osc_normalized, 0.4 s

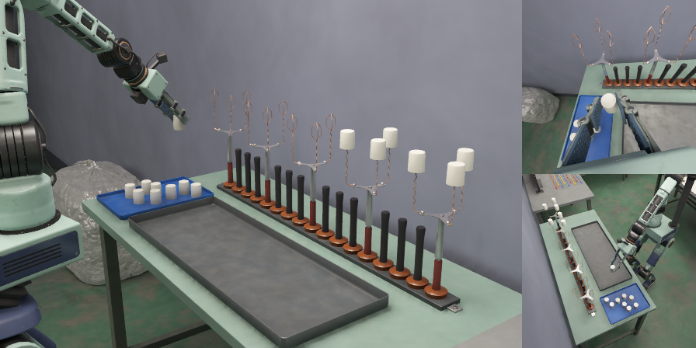R 609 193 291, 70 4 -71, 6 -100 0, 33. Base. Camera -505 -1156 696, 70 64 -32, 67 -74 -2

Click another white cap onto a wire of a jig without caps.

[0.191, -0.502, 0.254, -0.005, -0.005, -0.119, 0.99, 0.000, 0.000, 0.000]
